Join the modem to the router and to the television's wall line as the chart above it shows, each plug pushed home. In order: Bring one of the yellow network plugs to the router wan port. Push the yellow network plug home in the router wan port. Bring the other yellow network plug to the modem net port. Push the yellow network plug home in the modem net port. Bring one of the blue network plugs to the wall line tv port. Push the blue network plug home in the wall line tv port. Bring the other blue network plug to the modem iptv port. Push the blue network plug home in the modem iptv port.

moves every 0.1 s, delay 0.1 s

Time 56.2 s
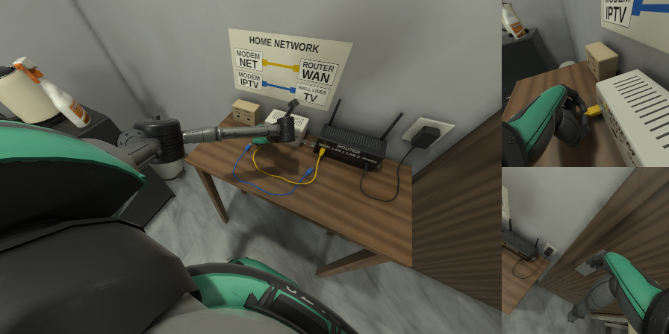C553 R635501276500600500548500588096t515488623i521606624m504606625r487607622l472604602e622521208 L513625381521590539587500451000t516460606i520443609m507456565r490459558l478459552e447566323 E529548

L505498507501500499500
L505498506m500500499r500499499
L503498503
L502498501
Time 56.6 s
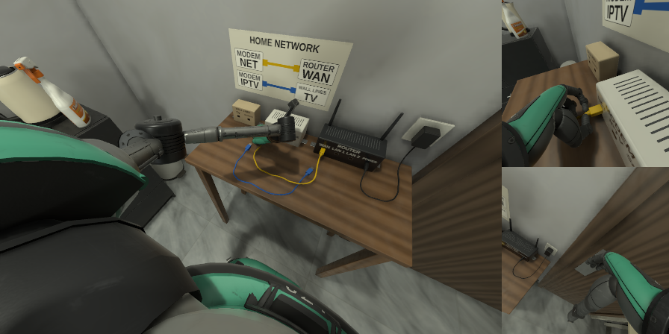C553 R635501276500600500548500588096t515488623i521606624m504606625r487607622l472604602e622521208 L513625380522589539588500452000t518461606i524444609m507455563r490458557l478459552e446567322 E529548

L501498500
L502498500
hold
hold
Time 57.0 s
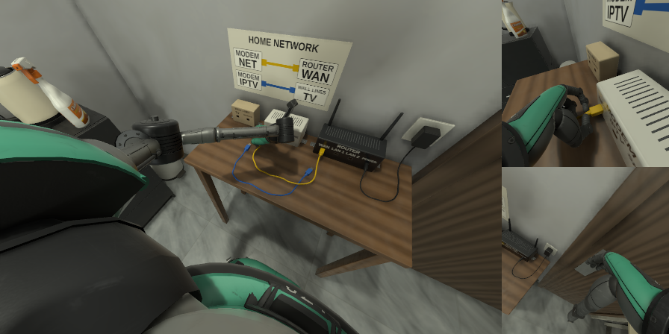C553 R635501276500600500548500588096t515488623i521606624m504606625r487607622l472604602e621521208 L512625379522589539587500451000t519461606i524444609m507455563r490458557l478459552e445567322 E529548

Lt500492496i496509494
L502498500t499502500i494498497m500501504r500501503l500500501
Lt499515501i494487499m500500506r500501504l501502506
Lt499518501i497483499m500502508r500502508l501502507
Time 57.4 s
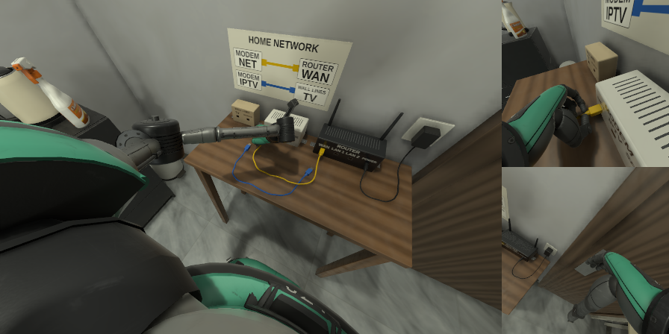C553 R635501276500600500548500588096t515488623i521606624m504606625r487607622l472604602e621521208 L512624379522589539587500451001t517464606i518440607m507456567r490459559l478459553e445567322 E529548

Lt499516501i498485500m499501507
Lm499500505r500501505l500501503
Lt500503500i500498500r500500502
Ll500500501
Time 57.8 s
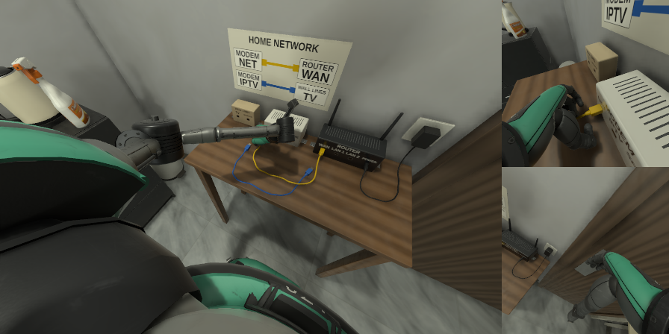C553 R635501276500600500548500588096t515488623i521606624m504606625r487607622l472604602e621521208 L512625379522589539587500451024t517480607i517426607m506456574r490460566l479461560e445567322 E529548

hold
L499498499
L498495498
L498490497
L496485495e493493503
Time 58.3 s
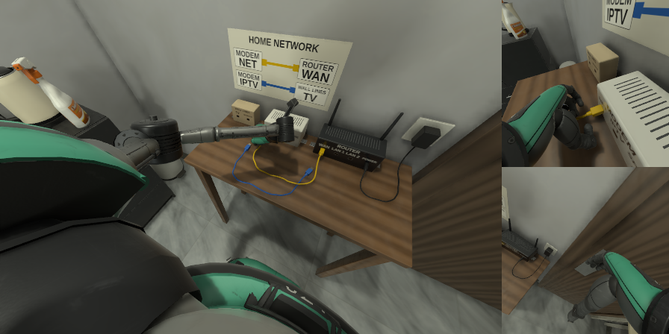C553 R635501276500600500548500588096t515488623i521606624m504606625r487607622l472604602e621521208 L512623378522589539587500451024t517480607i517426607m506456574r490460566l479461560e444566322 E529548

L493482492e488491503
L486484489
L478489487
L472498487500501500500
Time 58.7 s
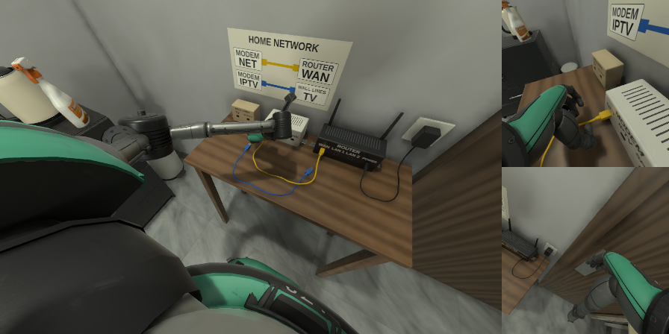C553 R635501276500600500548500588096t515488623i521606624m504606625r487607622l472604602e621521208 L506616374522589540587500451024t517480607i517426607m506456574r490460566l479461560e436563322 E529548

L470509488
L474516490
L482518493
L490516496
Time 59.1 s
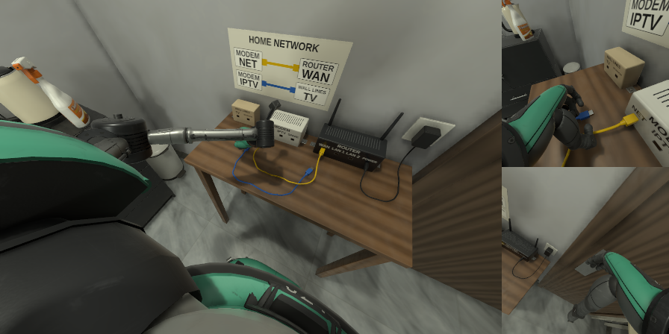C553 R635501276500600500548500588096t515488623i521606624m504606625r487607622l472604602e621521208 L496621370523589539587500450024t517480607i517426607m506456574r490460566l479461560e426563319 E529548

L496511498
L498506499
hold
hold
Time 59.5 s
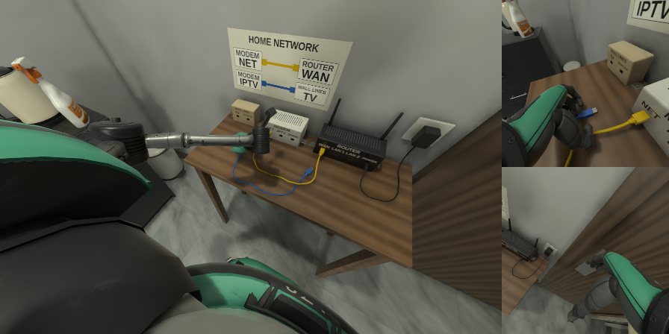C553 R635501276500600500548500588096t515488623i521606624m504606625r487607622l472604602e621521208 L494625369523589539587500450024t517480607i517426607m506456574r490460566l479461560e425564318 E529548

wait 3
L499501502500501500500t500495500i500505500
L497504503
L494507504i500505500
L493509504t501498499i501505500
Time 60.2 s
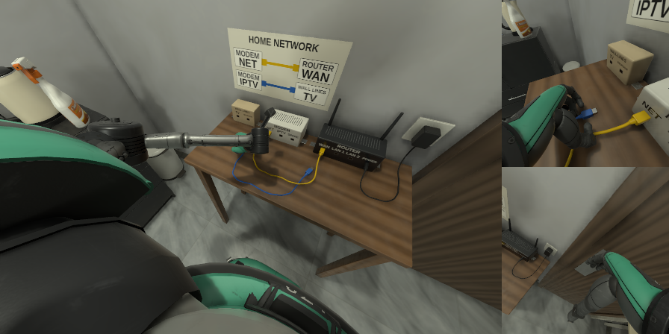C553 R635501276500600500548500588096t515488623i521606624m504606625r487607622l472604602e621521208 L494626370523589539586500449018t517476607i517430608m506456574r490460566l479461560e425564318 E529548

L495510503i501505500e499499500
L497510501t500498500i500505500
L499507501t500497500i500505500
L500506500t500496500i500505500
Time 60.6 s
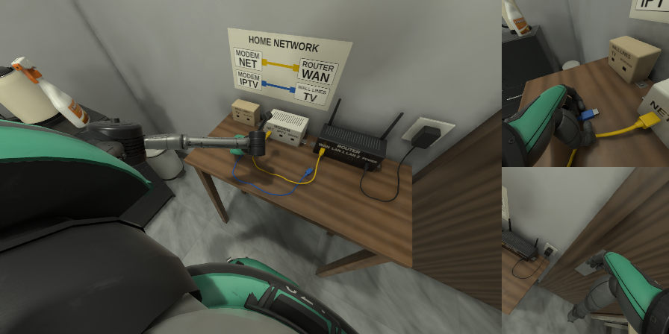C553 R635501276500600500548500588096t515488623i521606624m504606625r487607622l472604602e621521208 L492630371523589539586500449013t517474606i518435608m506456574r490460566l479461560e425564317 E529548

Lt500496500i501505500
Lt500496500i501505500
Lt500496500i501505500
Lt499496500i500505500
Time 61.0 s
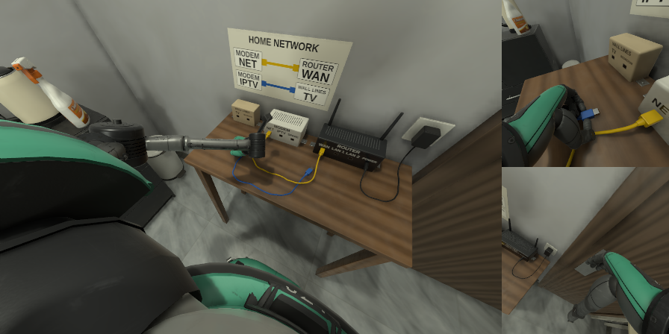C553 R635501276500600500548500588096t515488623i521606624m504606625r487607622l472604602e621521208 L492631372523589539586500449007t518470607i519441608m506456574r490460566l479461560e425565317 E529548

Lt499499499i500502499
Lt500495498i501505497m500500498r500500498l500500498
Lt500494497i501506496m500500497r500500497l501500497
L500498500i501506497m500500497r500500497
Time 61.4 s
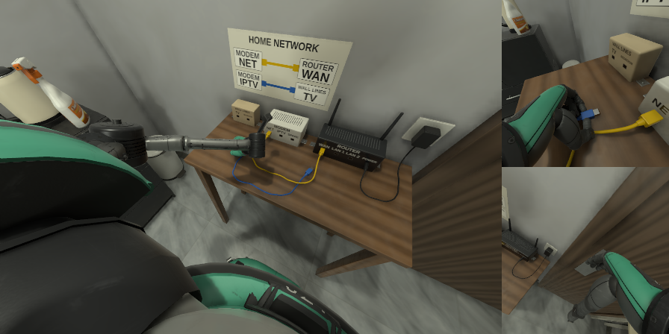C553 R635501276500600500548500588096t515488623i521606624m504606625r487607622l472604602e621521208 L492631371523589539586500449005t518469607i519442608m506456572r490460564l479461558e425565317 E529548

L499494500m500500497r500500497l501499497
L497487503m500500497r500500497
L494481508i501507497m500500497r500500497l500500498
L490478515m500500497r500500497l500500498
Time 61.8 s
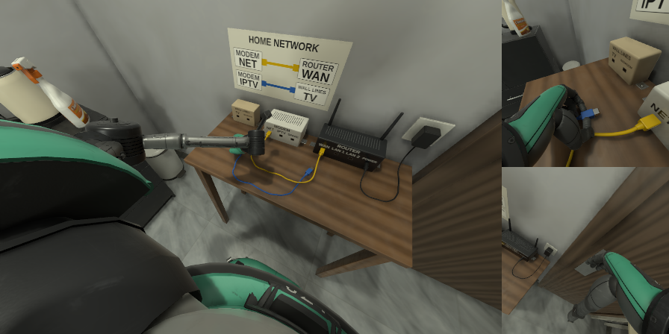C553 R635501276500600500548500588096t515488623i521606624m504606625r487607622l472604602e621521208 L491626373523589539586500449004t518468607i518441609m506456568r490460561l479460555e423563318 E529548

L484477522499499500500
L477481529499498500500m500500497r500499497l500499498
L472488534500498500500e489486500
L472496537m500500497l500499498e493489501
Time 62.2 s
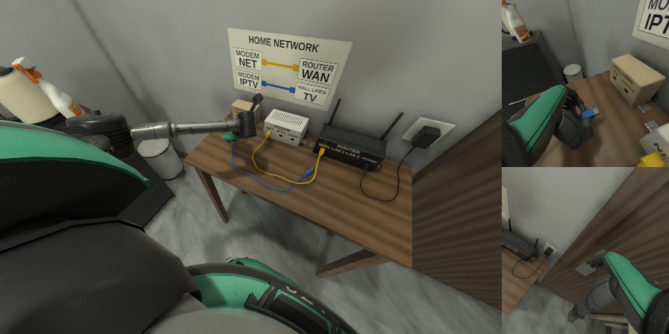C553 R635501276500600500548500588096t515488623i521606624m504606625r487607622l472604602e621521208 L482619384522589539587500451004t518468607i518441609m506456565r490459558l479459553e419557318 E529548

L475501538501498500500
L483506535m500499498r499499499l500499499
L490509531
L496510523
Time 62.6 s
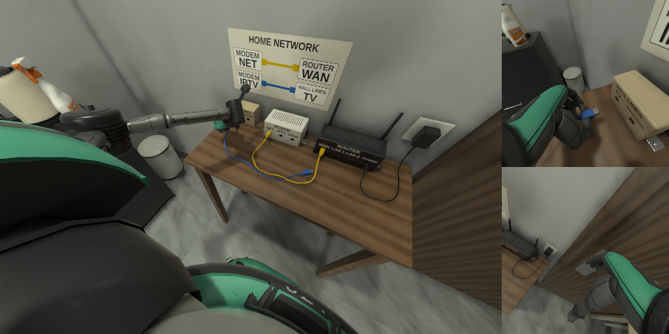C553 R635501276500600500548500588096t515488623i521606624m504606625r487607622l472604602e621521208 L474621399521589540588500453005t518468607i518441609m506455563r490459557l478458551e420557319 E529548

L498509516r500498499
L500506509
L500503504
L501501501
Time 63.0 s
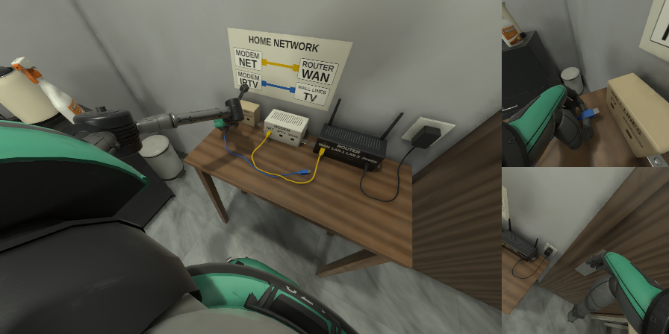C553 R635501276500600500548500588096t515488623i521606624m504606625r487607622l472604602e621521208 L474624404521589540588500453005t518468607i518441609m506455562r490457556l478458551e423558320 E529548

hold
hold
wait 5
L501499503
L502499506500501501500
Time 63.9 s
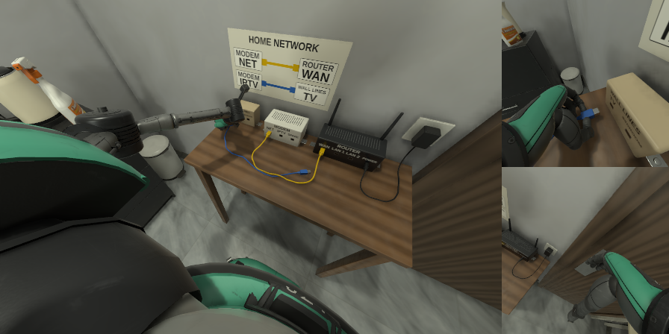C553 R635501276500600500548500588096t515488623i521606624m504606625r487607622l472604602e621521208 L474624405521589540588500453005t518468607i518441609m506455562r490457556l478458551e424559320 E529548

L504499509
L505499510
L505499509
L503499506501500500500
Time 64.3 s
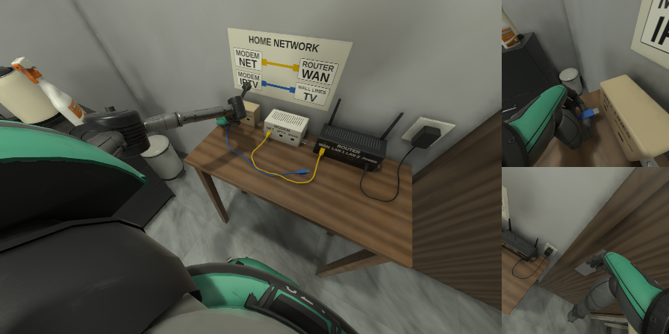C553 R635501276500600500548500588096t515488623i521606624m504606625r487607622l472604602e621521208 L476624409521589540588501452005t518468607i518441609m506455562r490457556l478458551e427559321 E529548

hold
hold
hold
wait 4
L500500502
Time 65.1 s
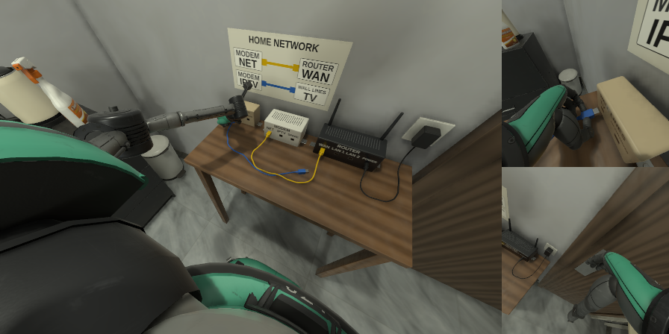C553 R635501276500600500548500588096t515488623i521606624m504606625r487607622l472604602e621521208 L476624409521589540588501452005t518468607i518441609m506455562r490457556l478458551e428559321 E529548

L501500504
L503500505
L503500504
L501499503
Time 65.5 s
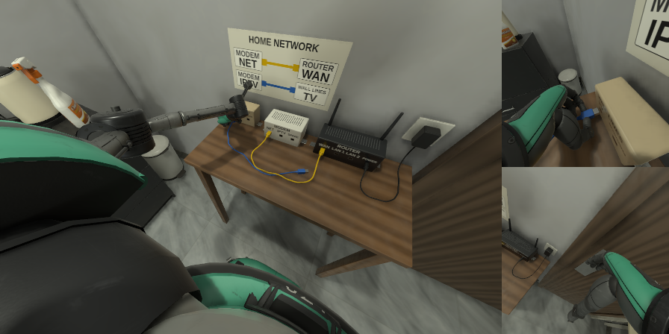C553 R635501276500600500548500588096t515488623i521606624m504606625r487607622l472604602e621521208 L477624411521589540588501452005t518468607i518441609m506455562r490457556l478458551e430560322 E529548

L500499502
L500500501
L502500501
L502500502
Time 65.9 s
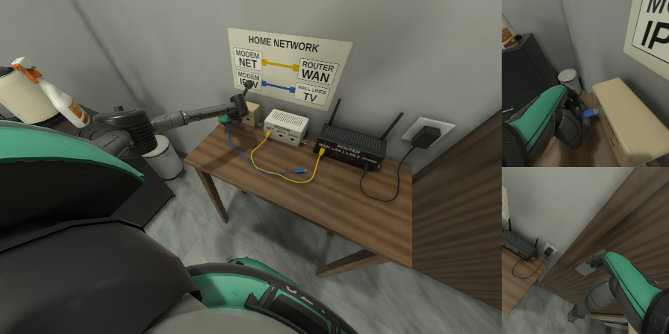C553 R635501276500600500548500588096t515488623i521606624m504606625r487607622l472604602e621521208 L477624412521589540588501452005t518468607i518441609m506455562r490457556l478458551e431560322 E529548

hold
L501499502
hold
hold
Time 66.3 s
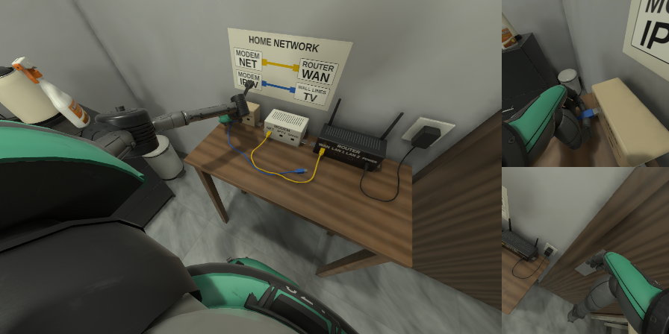C553 R635501276500600500548500588096t515488623i521606624m504606625r487607622l472604602e621521208 L477624412521589541588501452005t518468607i518441609m506455562r490457556l478458551e431560322 E529548

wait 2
Lt501491496i502512494m500500502r500501501
L502500502t502485492i504517489l501501501
L503500503t502482490i504520487m500500501r500500501
L503499504t503481489r500499500
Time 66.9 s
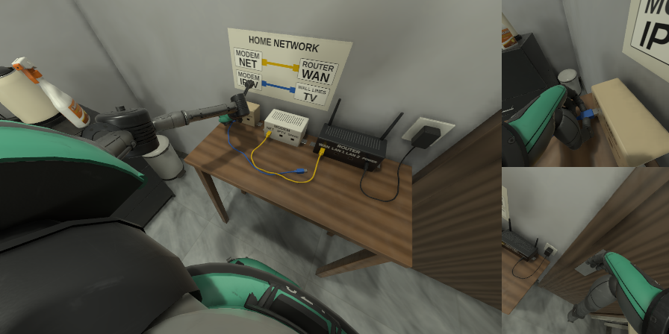C553 R635501276500600500548500588096t515488623i521606624m504606625r487607622l472604602e621521208 L478624412521589541588501452004t517468607i518441609m506455564r490458557l479459552e432560322 E529548

L504499505m500500499l500499499
L504500504
L504499504
hold
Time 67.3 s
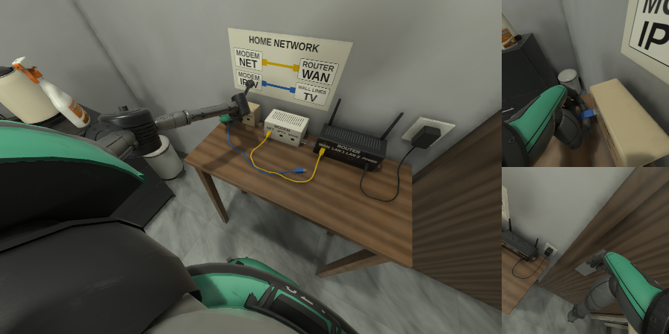C553 R635501276500600500548500588096t515488623i521606624m504606625r487607622l472604602e621521208 L478624413521589541588501452004t517467607i519441609m506455563r490457557l478458551e433560323 E529548

hold
hold
hold
hold
L503499501t502490495i502511494
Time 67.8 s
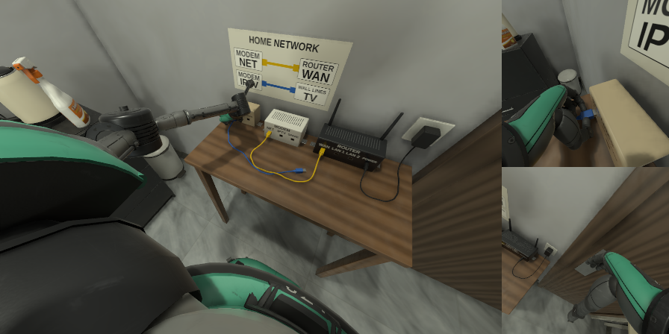C553 R635501276500600500548500588096t515488623i521606624m504606625r487607622l472604602e621521208 L478624414521589541588501452004t517467607i519441609m506455563r490457557l478458551e433560323 E529548

L502499500t500500499i500501500
L502500499t500501500i500499500
L501500498t499502500i499498500
L498500494t500503501i500498500
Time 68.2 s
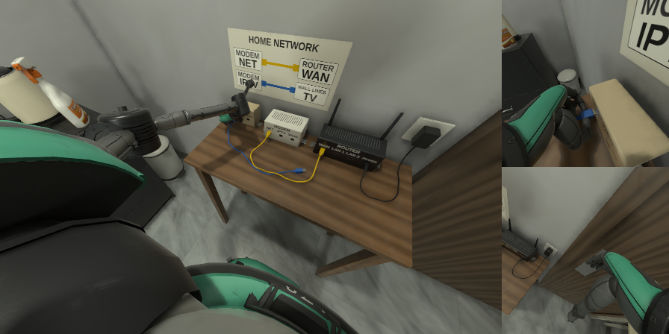C553 R635501276500600500548500588096t515488623i521606624m504606625r487607622l472604602e621521208 L478624413521589541588501452006t517469607i519440610m506455563r490457557l478458551e432560322 E529548

L495501490499501500500t500504501i500498500e489496498
L494502489t500503500i499496499e487495497
L494501490499501499500t500500499
L496501494i499497499m500501505r500500503l501502502
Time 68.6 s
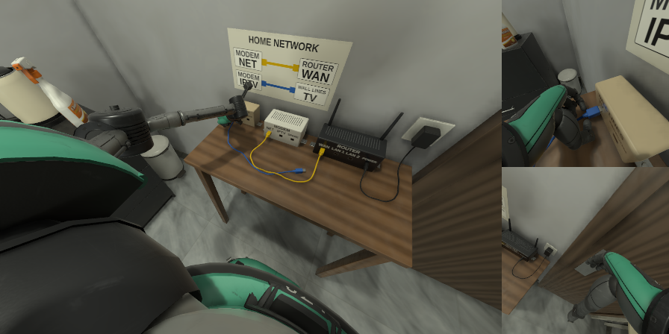C553 R635501276500600500548500588096t515488623i521606624m504606625r487607622l472604602e621521208 L476624409522589540587500451012t517472607i518436609m506455563r490457557l478458551e427559321 E529548

Li499499499m500502507r500502506l500501503
Li500500499m500502507r500501504l500502506
Lm500500506r500503504l500501504
Li500501500r500502504
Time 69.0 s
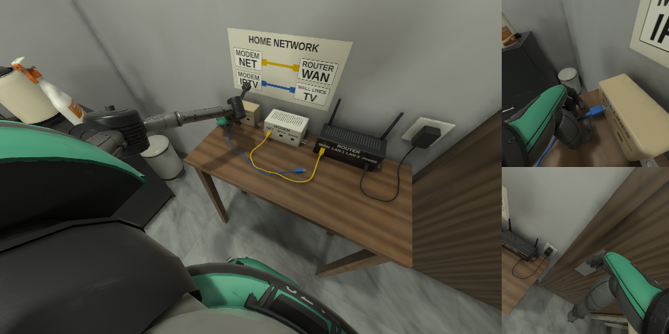C553 R635501276500600500548500588096t515488623i521606624m504606625r487607622l472604602e621521208 L476625408522589539587500451010t517471606i518435608m506457571r490459562l478460556e427559321 E529548

Lm500499503l500500502
Lt501497500i500503500r500500503l501500503
Lt500495500i500505500
Li500505500
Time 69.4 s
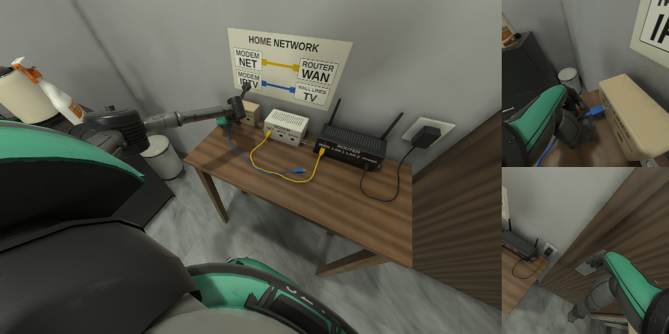C553 R635501276500600500548500588096t515488623i521606624m504606625r487607622l472604602e621521208 L476625408522589539587500451007t517469606i518438608m506457574r490460566l479461559e427559321 E529548

Lt500497500i501505500
Li501505500
Lt501499500i501505500
Lt500498500i500505500
